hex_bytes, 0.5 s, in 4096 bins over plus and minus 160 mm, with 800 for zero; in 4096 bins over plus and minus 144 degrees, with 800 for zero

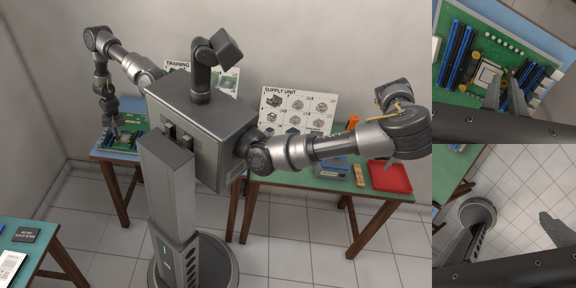R 577 808 724, 0 100 0, 74 0 -67, 110. L -477 1194 1188, 0 100 0, -99 0 -13, 14. Base. Camera 2129, 3 73 69, 100 -4 0

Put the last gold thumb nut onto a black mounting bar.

8008008008008008000008278CD8E8801802748FFE800800800
